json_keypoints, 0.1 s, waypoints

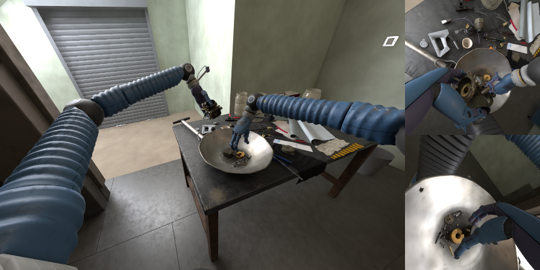R 761 117 83, 8 -5 -100, -84 54 -10, 70, tips 15 -1 143, 23 84 142, 7 84 142, -9 31 70. L 764 286 277, -51 -77 -38, -48 -12 87, 76, tips 11 -11 142, 22 -102 142, 8 -101 142, -10 -97 138. Camera 147 43 538, 75 38 -54, 42 -91 -6
{"right": {"points": [750.6, 123.3, 202.3, 798.3, 92.7, 87.4, 722.9, 140.9, 78.4], "thumb": [15.3, -0.7, 142.6], "index": [23.3, 84.1, 142.2], "middle": [6.5, 84.5, 142.4], "ring": [-8.6, 31.5, 70.4]}, "left": {"points": [824.9, 378.4, 323.4, 740.9, 280.3, 319.1, 787.1, 291.3, 235.7], "thumb": [11.4, -10.6, 142.2], "index": [21.9, -102.2, 142.0], "middle": [7.9, -100.9, 141.7], "ring": [-10.5, -96.8, 137.9]}}

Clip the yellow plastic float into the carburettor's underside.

{"right": {"points": [750.7, 124.2, 195.4, 794.4, 96.1, 80.0, 727.0, 139.2, 72.0], "thumb": [15.3, 4.3, 143.6], "index": [23.3, 77.1, 142.1], "middle": [6.5, 77.5, 142.4], "ring": [-8.6, 31.7, 70.1]}, "left": {"points": [824.3, 379.4, 324.3, 744.2, 281.8, 312.9, 783.6, 291.7, 242.3], "thumb": [15.8, -45.1, 137.1], "index": [20.9, -65.2, 140.9], "middle": [6.1, -82.2, 140.9], "ring": [-10.5, -95.7, 137.9]}}
